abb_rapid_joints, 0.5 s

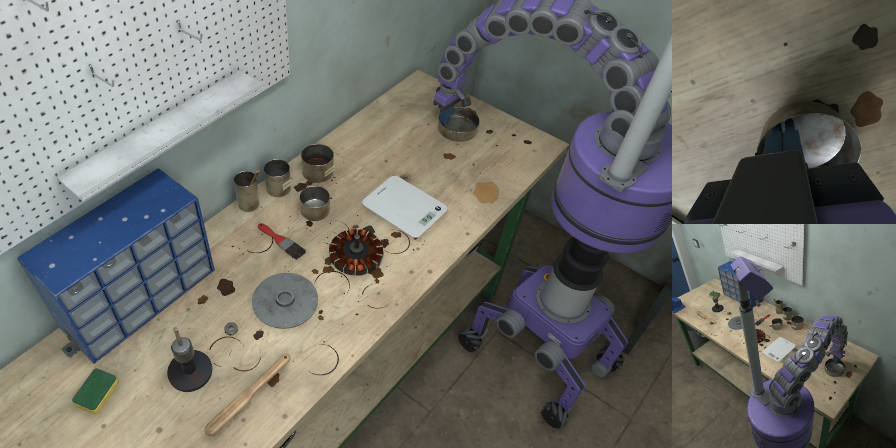R joints 6 23 -14 17 15 13 8, 606 95 929, 0 0 -100, 0 -100 0, 6. Torso joints 252. Base. Camera -449 1496 2323, 50 -43 -75, -65 -76 1
MoveAbsJ [6.0,22.8,-13.7,17.4,14.8,13.5,8.3], vmax, fine, tool0;
g_MoveTo 5.7;
Set_torso [251.7];
Set_base [0.0,0.0,0.0];

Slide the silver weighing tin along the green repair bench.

MoveAbsJ [6.6,23.7,-13.9,15.8,12.7,14.6,10.7], vmax, fine, tool0;
g_MoveTo 7.9;
